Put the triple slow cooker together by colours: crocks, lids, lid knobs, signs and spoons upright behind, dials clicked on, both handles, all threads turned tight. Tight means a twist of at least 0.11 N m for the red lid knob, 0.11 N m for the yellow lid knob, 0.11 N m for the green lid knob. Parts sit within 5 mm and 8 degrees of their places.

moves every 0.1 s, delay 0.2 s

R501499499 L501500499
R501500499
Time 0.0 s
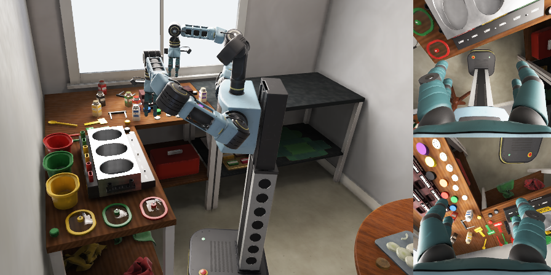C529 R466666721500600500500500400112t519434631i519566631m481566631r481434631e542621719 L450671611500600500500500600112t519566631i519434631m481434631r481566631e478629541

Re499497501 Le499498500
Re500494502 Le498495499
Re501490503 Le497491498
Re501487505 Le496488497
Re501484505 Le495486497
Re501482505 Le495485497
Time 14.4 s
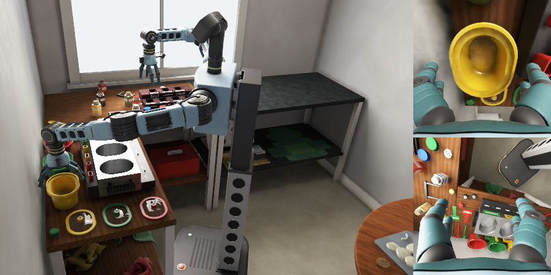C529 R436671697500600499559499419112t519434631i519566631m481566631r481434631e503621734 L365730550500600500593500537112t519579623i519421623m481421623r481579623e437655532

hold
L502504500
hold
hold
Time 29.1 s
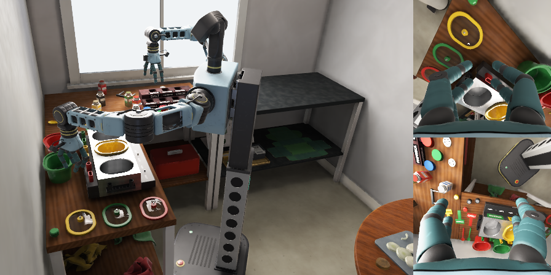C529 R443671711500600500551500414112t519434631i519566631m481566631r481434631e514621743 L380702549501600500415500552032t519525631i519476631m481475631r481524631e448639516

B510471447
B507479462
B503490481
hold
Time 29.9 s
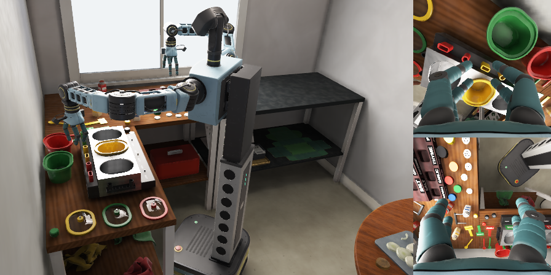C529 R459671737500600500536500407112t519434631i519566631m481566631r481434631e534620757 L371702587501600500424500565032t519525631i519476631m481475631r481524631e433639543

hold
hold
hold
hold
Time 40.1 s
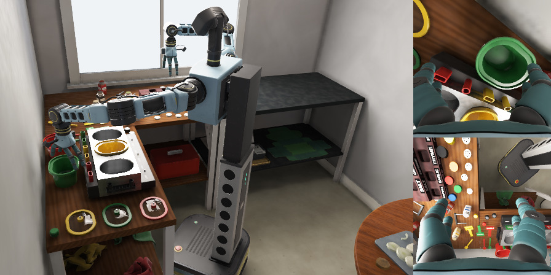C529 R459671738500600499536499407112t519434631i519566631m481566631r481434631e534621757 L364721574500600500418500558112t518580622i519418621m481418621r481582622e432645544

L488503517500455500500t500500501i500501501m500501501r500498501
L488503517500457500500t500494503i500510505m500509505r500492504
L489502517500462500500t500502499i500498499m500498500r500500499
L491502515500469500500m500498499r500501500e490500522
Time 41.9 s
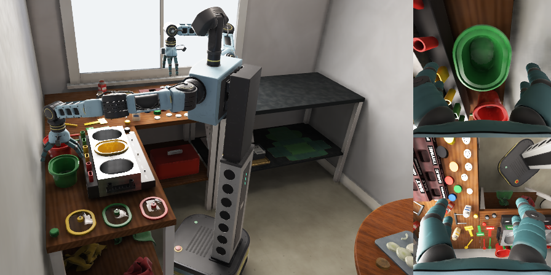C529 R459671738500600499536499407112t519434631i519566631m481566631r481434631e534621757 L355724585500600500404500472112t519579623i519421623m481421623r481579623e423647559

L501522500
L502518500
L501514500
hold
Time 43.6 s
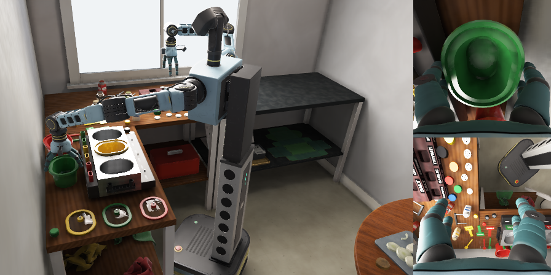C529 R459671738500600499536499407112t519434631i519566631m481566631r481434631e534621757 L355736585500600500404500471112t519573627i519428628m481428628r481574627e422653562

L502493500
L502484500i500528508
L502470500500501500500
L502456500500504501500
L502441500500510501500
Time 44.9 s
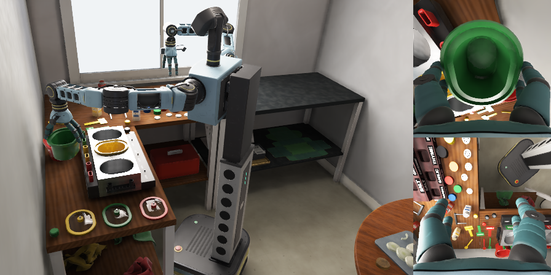C529 R459671738500600499536499407112t519434631i519566631m481566631r481434631e534621757 L358702593499600500401499513112t519570628i519428628m481428627r481571628e425639555

L531497552500534500500
L531498552500534500500
L532498553501534500500
L533497555501534500500
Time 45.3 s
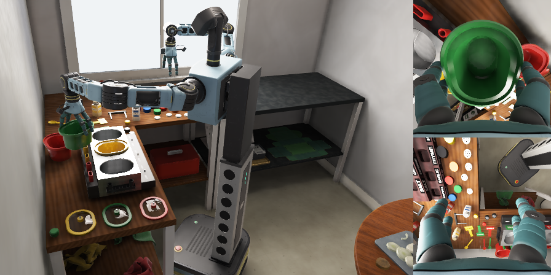C529 R459671738500600499536499407112t519434631i519566631m481566631r481434631e534621757 L367700610500600500413500549112t519570628i519428628m481428628r481571628e424637559

L535498557501533500500
L536498559500531500500e493496537
L535498558500527500500e494497539
L531501551500521500500e495498539
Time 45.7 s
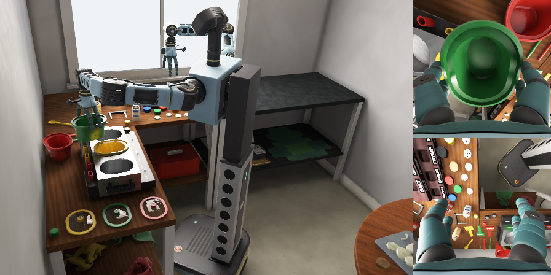C529 R459671738500600499536499407112t519434631i519566631m481566631r481434631e534621757 L377700630499600500441500581112t519570628i519428628m481428628r481571628e421636569

L526505542501515500500e497500532
L518510528501509500500
L511512515
L505509505
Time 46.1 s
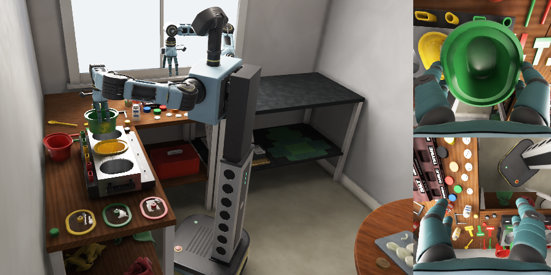C529 R459671739500600499536499407112t519434631i519566631m481566631r481434631e534621757 L386701647500600500462500592112t519570628i519428628m481428628r481571628e419636579

L502505501
hold
hold
L501497499500500500500
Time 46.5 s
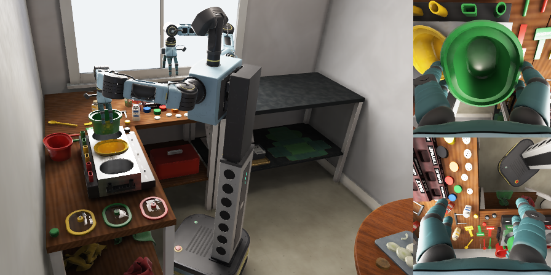C529 R459671738500600499536499407112t519434631i519566631m481566631r481434631e534621757 L387705650500600500464500593112t519570628i519428628m481428628r481571628e419637581

hold
L501501498
L501507498500500499500
L502515498t498483505i501528507m501526507r501472507
L502522499i501528507m501526507r501472507
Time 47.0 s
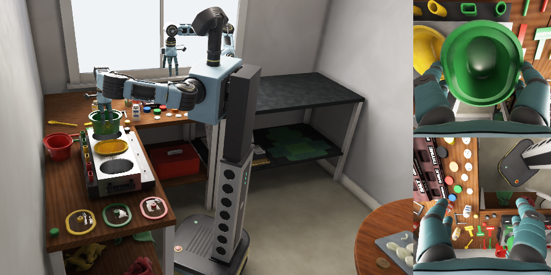C529 R459671739500600499536499407112t519434631i519566631m481566631r481434631e534621757 L387706650500600500464500593112t519570628i519428628m481428628r481571628e419637581

L502528499i501528507m501526507r501472507
L501530499i501528507m501526507r501472507
L501530499i501528507m501526507r501472507
L501529499i501528507m501526507r501472507
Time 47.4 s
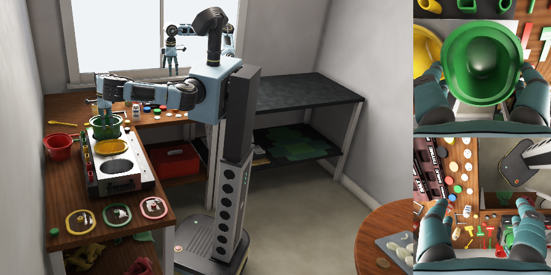C529 R459671738500600499536499407112t519434631i519566631m481566631r481434631e534621757 L387713650501600500464500593112t518570628i519428628m481428627r481571628e418640582

L501526499i501528508m501526508r501472508
L501521498i501528508m501526508r501472508
L501516499i501528507m501526507r501472507
L502513499i501528508m501527508r501473507
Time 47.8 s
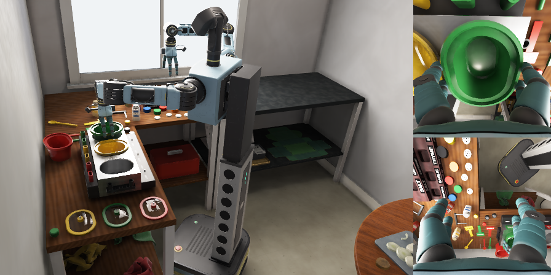C529 R459671738500600499536499407112t519434631i519566631m481566631r481434631e534621757 L387724650501600500464500593112t518570628i519428627m481428627r481571628e418646583

L502508499i501528508m501527508r501473507
Li501528508m501526508r501473507
L501500499i501528508m501526507r501473507
Li501528508m501527508r501473507
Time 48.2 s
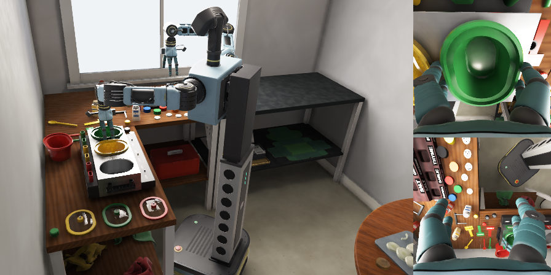C529 R459671739500600499536499407112t519434631i519566631m481566631r481434631e534621757 L387728650501600500464500593112t518570628i519428627m481428627r481571628e418648584

hold
Li501528508m501526508r501473507
L501500499t499488504i501521507m501519506r501480506
Lt500496502i500507503m500506503r500494503
L501499499t500501499i500499499m500499499r500501499
hold
L501498499
hold
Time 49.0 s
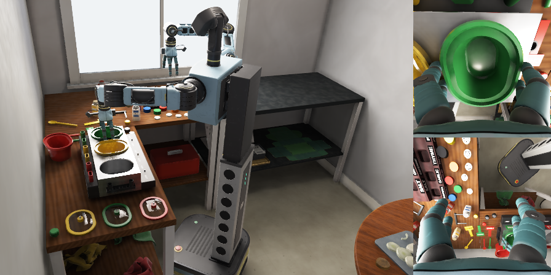C529 R459671738500600499536499407112t519434631i519566631m481566631r481434631e534621757 L387728650501600500464500593112t519571627i519426627m481426627r481572628e418648584

L501497499
Lt500501500i500506503m500506503r500495503
L501498499t500495503i500515506m500516506r500485506
Lt500488505i500525508m500525508r500475508
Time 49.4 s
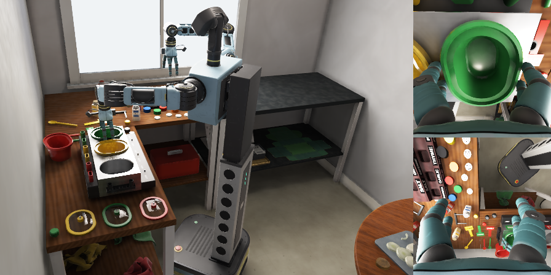C529 R459671739500600499536499407112t519434631i519566631m481566631r481434631e534621757 L387728650501600500464500593112t518572627i519426626m481426626r481572627e418648584

Lt500490504i500520507m500521507r500479507
Lt500495502i500512505m500513505r500486505
Lt500498501i500507503m500507503r500490504
Lt500500499i500504502m500504502r500493503
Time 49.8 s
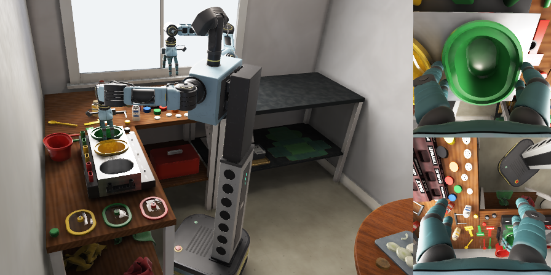C529 R459671739500600499536499407112t519434631i519566631m481566631r481434631e534621757 L388727650501600500464500593112t519571628i519430628m481430628r481571628e418647584

Lt500501500i500502501m500502501r500495502
Lt500502499i500499499m500501500r500497501
Lt500502499i500499499m500499499r500497501
Li500498499r500498501
Lt500502499i500499500r500499501
Lt500500501i500502501m500502501r500496502
Lt500501500i500498499m500497499r500502499
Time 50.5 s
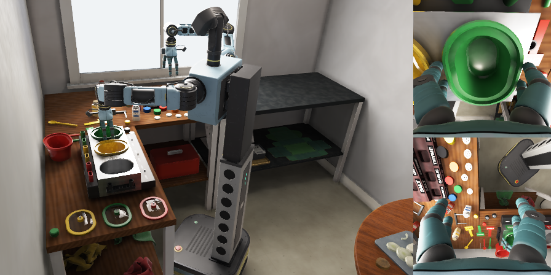C529 R459671739500600499536499407112t519434631i519566631m481566631r481434631e534621757 L388727650501600500464500593112t519575626i519428627m481428627r481574627e418647584

hold
Lr500502498
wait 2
Lr500499500
hold
Lr500500501
L501499498
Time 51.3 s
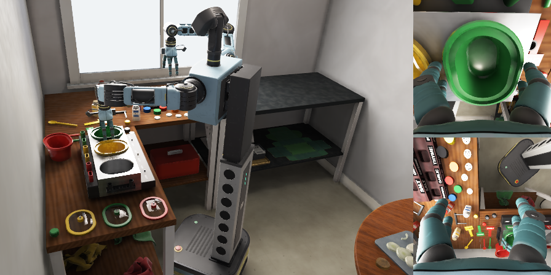C529 R459671739500600499536499407112t519434631i519566631m481566631r481434631e534621757 L388727650501600500464500593112t519576626i519425626m481425626r481575626e418647584

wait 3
Rt500498499i500502499m500502499r500498499
Rt500491496i500510496m500510496r500490496 Lm500499499
Rt500481489i500520489m500520489r500480489
Rt500476484i500525484m500525484r500475484
Rt500480486i500521485m500521485r500479485
Rt500488490 Li500499499m500498499
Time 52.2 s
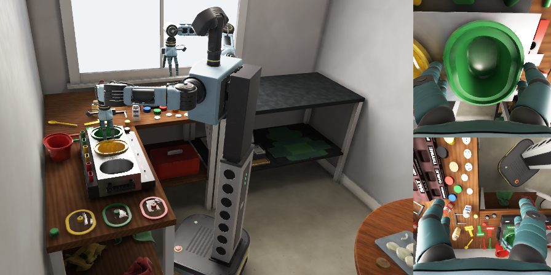C529 R459671739500600499536499407112t519422625i519577626m481577626r481423626e534621757 L388727650501600500464500593112t519576626i519426626m481426626r481576626e418647584

hold
Li500499500
hold
R502501502t500512508i500487508m500487508r500513508 L501496499
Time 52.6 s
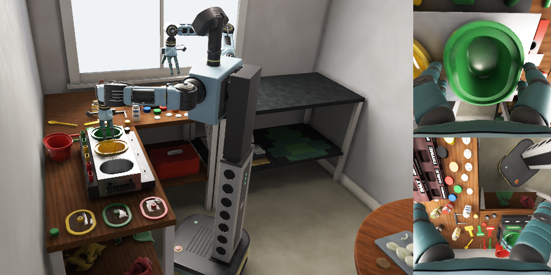C529 R459671739500600499536499407112t519409615i519594613m481594613r481406613e534621757 L388727650501600500464500593112t519576626i519425626m481426626r481576626e418647584

R504504507500499500500t500513508e502510504 L501489498m500498499
R507510517500497500500t500513508e507517506 L501479498
R510516527500495500500t500503502i500490506m500490506r500510506e511520506 L501468497
R514523538500492500500t500503502i500496502m500496502r500504502 L504461490m500499500
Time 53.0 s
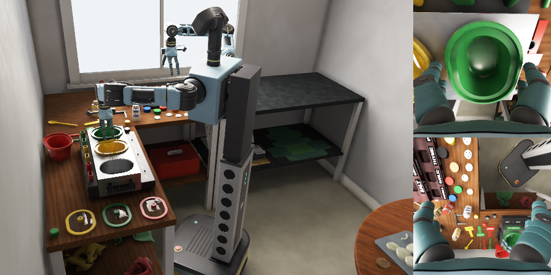C529 R460672740500600499537499407112t519419622i519584620m481584620r481416620e534622757 L388726650501600500464500593112t519576626i519425627m481425626r481576626e418647584

R517528546501490500500i500496503m500496503r500504503 L508456478m500501500
R520532553501487500500t500505503i500495503m500495503r500505503 L512456464m500501501
R521534556501486500500t500511505i500485507m500485507r500515507 L516457453
R522534557501484500500t500501500i500499501m500499501r500501501 L518459446
